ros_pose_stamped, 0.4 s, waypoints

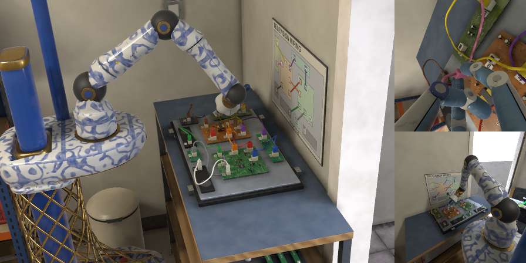R 535 70 106, 1 80 -61, -1 -61 -80, 19, tips 0 28 102, 12 2 148, -11 2 148. Base. Camera 107 -1742 1053, 15 86 -49, 98 -21 -6
pose: {position: {x: 0.5349, y: 0.0699, z: 0.1061}, orientation: {x: -0.896, y: 0.006, z: 0.000, w: 0.444}}
gripper: {position: 0.0186}
thumb: {thumb_x: 0.0000, thumb_y: 0.0284, thumb_z: 0.1024}
index: {index_x: 0.0123, index_y: 0.0019, index_z: 0.1484}
middle: {middle_x: -0.0109, middle_y: 0.0022, middle_z: 0.1483}
base: {forward: 0.0000, left: 0.0000, turn_left: 0.000}

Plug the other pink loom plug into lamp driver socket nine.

pose: {position: {x: 0.5565, y: 0.1008, z: 0.2392}, orientation: {x: -0.921, y: 0.006, z: -0.003, w: 0.389}}
gripper: {position: 0.0040}
thumb: {thumb_x: 0.0000, thumb_y: 0.0282, thumb_z: 0.1017}
index: {index_x: -0.0010, index_y: -0.0018, index_z: 0.1419}
middle: {middle_x: 0.0011, middle_y: 0.0016, middle_z: 0.1434}
base: {forward: 0.0001, left: 0.0000, turn_left: 0.000}
